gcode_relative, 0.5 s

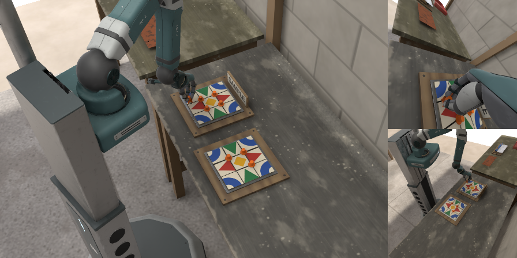R 433 110 67, 1 -8 -100, 93 36 -2, 5, tips 16 36 124, 24 56 125, 6 57 125. Base. Camera -341 -928 1340, 40 53 -75, 74 -67 -7

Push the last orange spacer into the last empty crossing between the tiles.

G91 G1 X-29.5 Y-109.1 Z2.8 A-3.3 B-0.5 C-11.6 S0.0
M100 (thumb) -1.0 0.9 -0.5
